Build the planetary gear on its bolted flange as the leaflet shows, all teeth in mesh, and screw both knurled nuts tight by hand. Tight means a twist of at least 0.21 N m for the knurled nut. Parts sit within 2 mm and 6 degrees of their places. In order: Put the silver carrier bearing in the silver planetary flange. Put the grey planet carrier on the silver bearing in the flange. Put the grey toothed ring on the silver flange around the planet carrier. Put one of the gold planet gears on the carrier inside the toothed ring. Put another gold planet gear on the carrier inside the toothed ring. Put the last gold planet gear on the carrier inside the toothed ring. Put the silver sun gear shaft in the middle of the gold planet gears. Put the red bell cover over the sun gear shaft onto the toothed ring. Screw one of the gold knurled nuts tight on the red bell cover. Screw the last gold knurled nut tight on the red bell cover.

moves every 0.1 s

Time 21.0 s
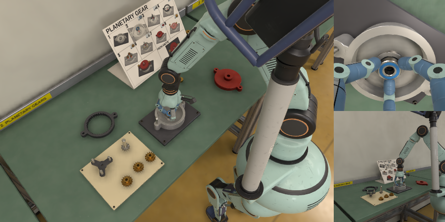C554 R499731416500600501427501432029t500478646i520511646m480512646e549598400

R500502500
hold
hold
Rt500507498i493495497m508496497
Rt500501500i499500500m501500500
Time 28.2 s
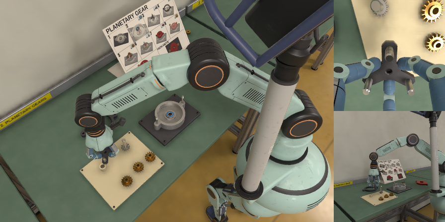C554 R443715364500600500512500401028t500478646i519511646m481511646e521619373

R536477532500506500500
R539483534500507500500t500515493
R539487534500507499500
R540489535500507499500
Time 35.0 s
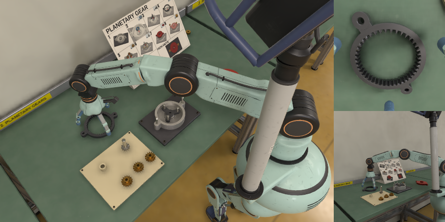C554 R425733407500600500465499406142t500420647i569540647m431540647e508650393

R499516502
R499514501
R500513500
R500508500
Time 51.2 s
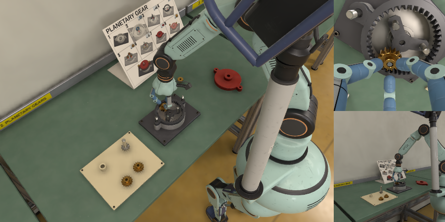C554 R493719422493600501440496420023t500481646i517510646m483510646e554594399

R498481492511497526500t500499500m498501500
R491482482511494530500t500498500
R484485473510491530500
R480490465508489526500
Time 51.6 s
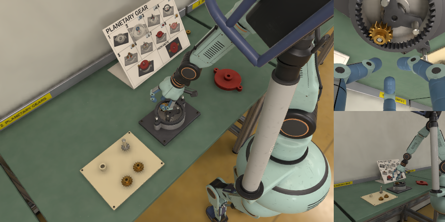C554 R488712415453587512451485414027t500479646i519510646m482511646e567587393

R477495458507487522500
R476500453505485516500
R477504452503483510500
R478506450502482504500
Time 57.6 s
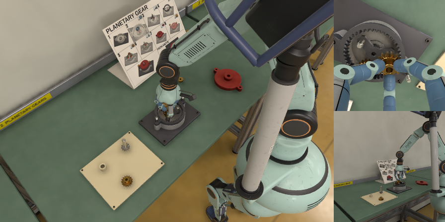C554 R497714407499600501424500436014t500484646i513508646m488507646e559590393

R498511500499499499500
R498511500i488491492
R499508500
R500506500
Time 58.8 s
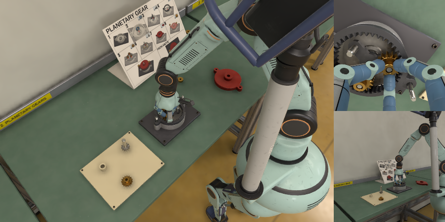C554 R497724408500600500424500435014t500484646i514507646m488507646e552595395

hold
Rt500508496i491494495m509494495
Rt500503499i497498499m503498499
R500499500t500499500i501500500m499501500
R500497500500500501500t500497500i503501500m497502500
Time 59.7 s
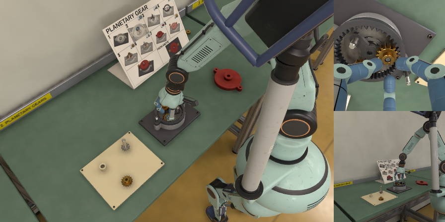C554 R496717407480598504425488435023t500480646i517509646m484509646e560590393

R492483490505497531500t500499500i501501500
R484484483505495532500i501501500
R476488475505492530500t500499500
R471493467504489527500
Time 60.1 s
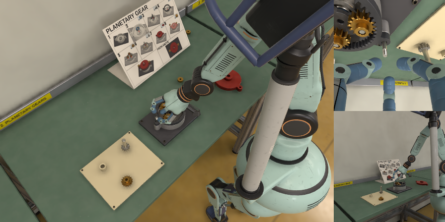C554 R487711399439579506444462427026t500479646i518510646m482510646e570586389

R469498463503488520500
R469501460502487515500m500501501
R470504458502486509500
R471506457502485504500
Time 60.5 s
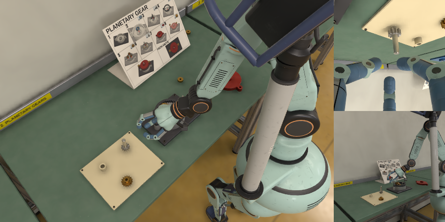C554 R474711381425566496466456417026t500479646i518510646m482511647e558590387

R472507456503485499500
R475509454505485494500
R478510454506484488500
R479511454507484483500
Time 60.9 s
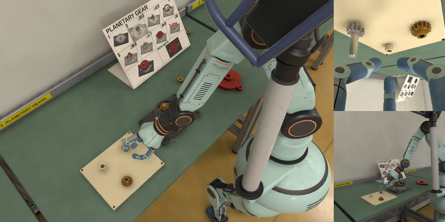C554 R464715361436576485482467408026t500479646i518510646m482511647e550593381

R481512458508485478500
R484513461509487474500
R488513468511489471500
R492513477511492471500
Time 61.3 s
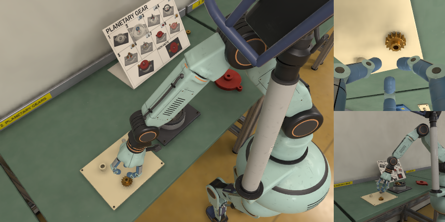C554 R459721346472596490490487401026t500479646i518510646m482511647e539600372

R495513487510495473500
R498513494509497477500
R500508498505498486500
R500503500
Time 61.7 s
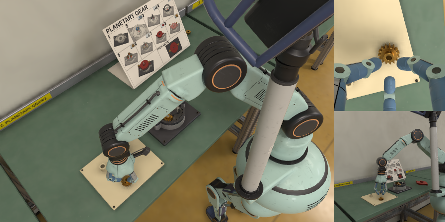C554 R459725344499600500492500400026t500479646i518510646m482511647e527612365

R501500501500500499500
hold
hold
R500513500
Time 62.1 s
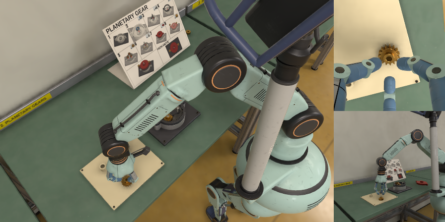C554 R459726344500600500492500400026t500479646i518510646m482511647e527612365

R500524501
R499523501
R499513500
R500506500
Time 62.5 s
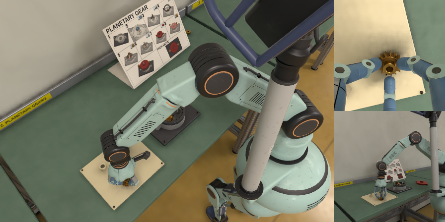C554 R459734344500600500492500400026t500479646i518510646m482511647e524616365

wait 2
Ri501501501
Rt500504501i497498501m505497500
hold
Rt500505500i496498500m501499499
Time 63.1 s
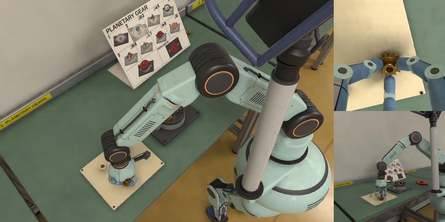C554 R459734344500600500492500400023t500481647i517509647m482511648e524616365

Rt500501500i495497500
Rt500503499i497498499m506496498
Rt500507497i492496496m511493496
Rt500507497i493496496m510494496
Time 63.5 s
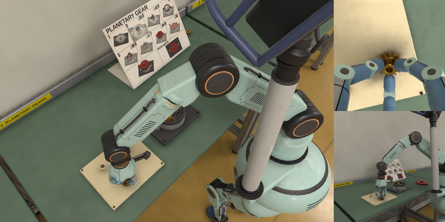C554 R459734344500600500492500400016t500483647i514508647m486508646e524616364

Rt500507497i492495496m509495496
Rt500508496i491495495m509494495
R500499500i490494495m510494495
R500494500500502500500t500508497
R501487501500504501500
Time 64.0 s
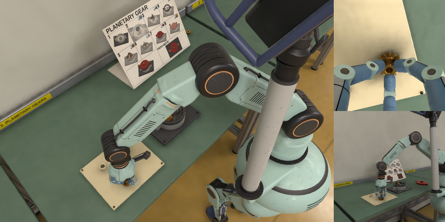C554 R459733344500600500491500400015t500484646i513508646m487508646e524616365

R505478507500507501500
R510473515500510500500i491495495
R517471526500512499500t500509496i490494494m511493494
R524474536500513499500t500510495i488493493m513492493
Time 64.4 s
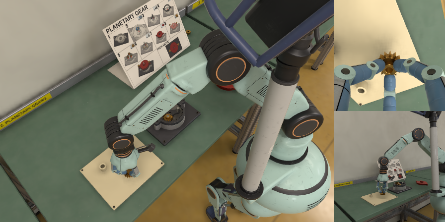C554 R463723351499600500477500403015t500484647i513508646m487508646e531607369

R529478541500515500500t500511495i487492493m514491492
R531481544500516500500
R531484545500516499500
R530487545500516499500
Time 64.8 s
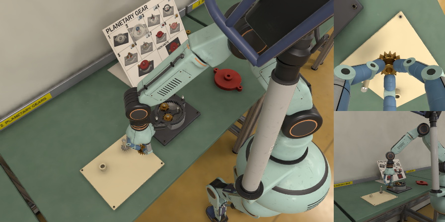C554 R476714369499600500456499410014t500484647i513507646m487508646e544597379

R530489545501517499500
R531491546501517499500
R531492547500517500500
R531494546500516500500
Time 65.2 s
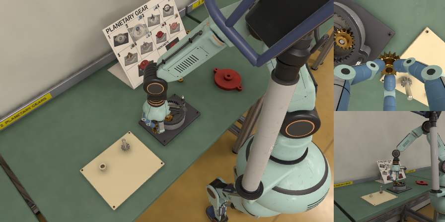C554 R489710389498600500435499424014t500484647i513507646m487508646e556591387

R532495546501516499500
R531497545501515499500
R529501544501514499500
R526505540500512499500
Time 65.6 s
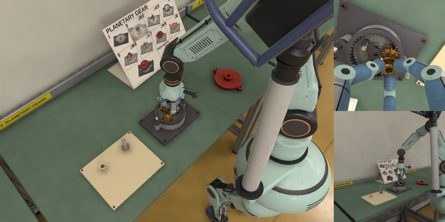C554 R502709409499600500419499441014t500484647i513507646m487508646e565588392

R519511529500510499500
R511514517501507500500
R504510506
hold
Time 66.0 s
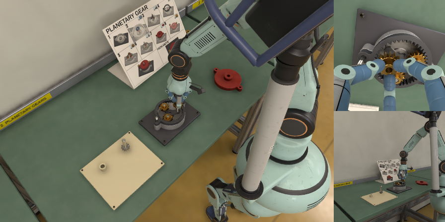C554 R507714418499600500413499450014t500484647i513507646m487508646e565589395

R500500500
hold
R500500500
R500504500501501500500
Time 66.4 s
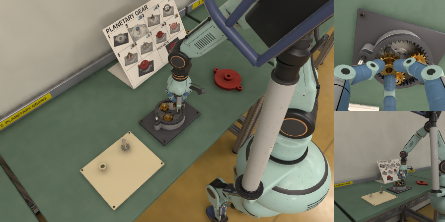C554 R507714418499600501413499450014t500484647i513507646m487508646e564589395

R500509499502501500500
R499509499
R500508500501500500500
R500507500
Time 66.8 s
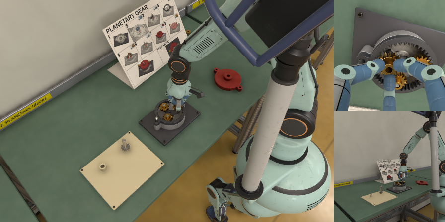C554 R507718418499600503413500451014t500484647i513507646m487508646e562590396

R500506500
R500506500
R500506500
R500507500
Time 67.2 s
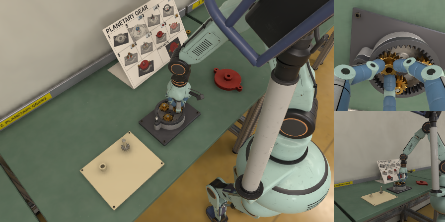C554 R507721418499600503413500451014t500484647i513507646m487508646e560591397

R501507500
R501506500
R500504500t501511494i488493493
R500502500
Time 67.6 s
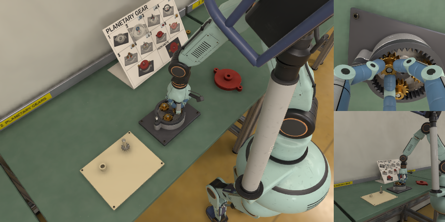C554 R507723418499600503413500451014t500484646i513507646m487508646e558592398

hold
hold
Rt500508496i491495495m511493494
Rt500503499i497498499m504497498
R500498500t500499500i501500500m499500500
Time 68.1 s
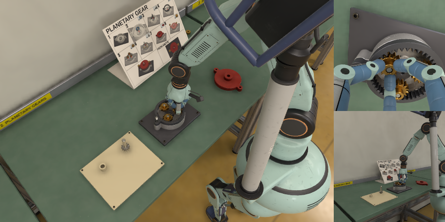C554 R507723418499600503413500451015t500484646i514508646m487508646e558592398

R501496500500500501500t500497500i502501500m497501500
R501490499502500506500t500496500i503502500m497502500
R500484499504500512500
R496482497507499521500i502502500m497501500
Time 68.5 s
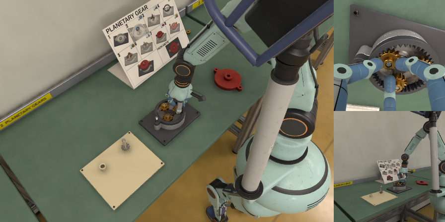C554 R507719418490599506413494450023t500480646i517509646m484510646e564589395

R489484494509498529500t500499500i502501500
R478487488508495532500
R467489484508492531500
R458491479507490526500
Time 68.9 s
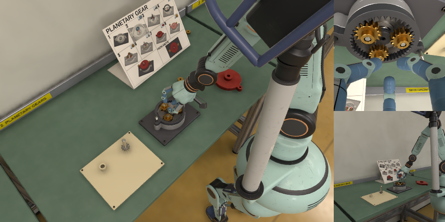C554 R497713413448584514427464442026t500479646i518510646m482510646e572585392

R454494475506488519500
R453496471505486511500m499500500
R453498469504485504500
R455499466504484496500
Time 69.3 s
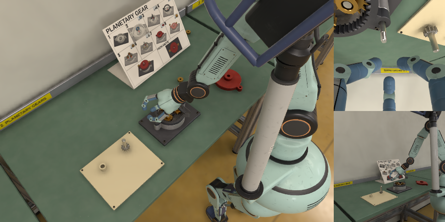C554 R477711401432573508446457427026t500479646i519510647m481510646e562589391

R455500464504484489500
R458502463503485481500
R462504465502486474500
R470504470503488469500
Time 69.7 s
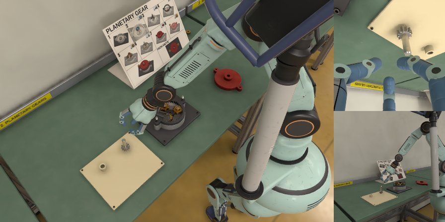C554 R460712386453588498455474414026t500479646i519510647m481510646e550594387

R478506477503491467500
R487509486502494469500
R493511493502497475500
R497507497501499485500
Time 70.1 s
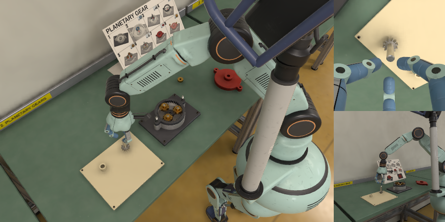C554 R455716379495600500458498409026t500479646i519510647m481510646e532607382

hold
hold
hold
R501508500
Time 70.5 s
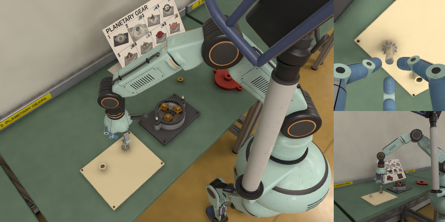C554 R455716379500600500458500409026t500479646i519510647m481510646e530609381

R501515500
R501517500
R501516500
R500514500
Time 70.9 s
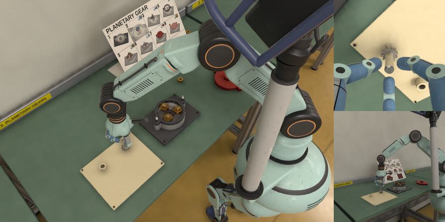C554 R455723379500600500458500409026t500479646i519510647m481510646e527612382

R500511500
R500506500
hold
hold
R500500500t500504500i496498500m504498500
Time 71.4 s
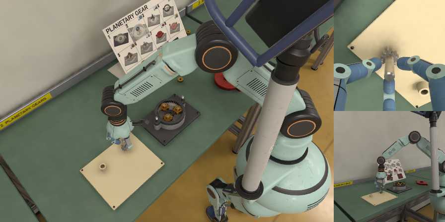C554 R455726379500600500458500409026t500479646i519510647m481510646e526613382

hold
Rt500505500i496498500m504498500
Rt500505500i496498500m504498500
Rt500504500i496498500m504498500
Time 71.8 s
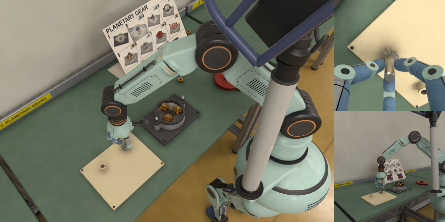C554 R455726379500600500458500409016t500485646i514508647m485508647e526613382

Rt500505500i495498500m504498500
Rt500499500i495497500m505498500
Rt500502499i496498498m504498498
Rt500509495i489494493m510494493
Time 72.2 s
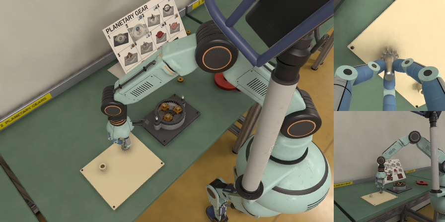C554 R455726379500600500458500409012t500486647i512507648m488507647e526613382

Rt500515492i483490488m516491489
Rt500515492i482490488m518490488
hold
hold
R500494500
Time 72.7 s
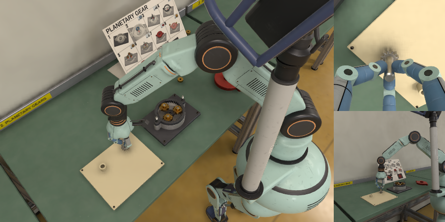C554 R455726379500600500458500409009t500488646i511506646m489506646e526613382

R500487500
R502480501500502500500
R505475504500505500500
R513469511500507500500
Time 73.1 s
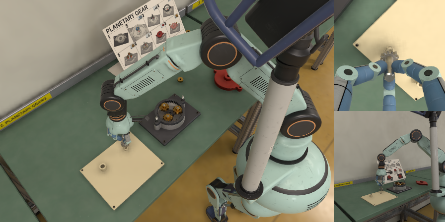C554 R456718379500600500454500411009t500488646i511506646m489506646e530609382

R521467517500508500500
R529469523500509500500
R533474527500509499500
R536479529500510499500
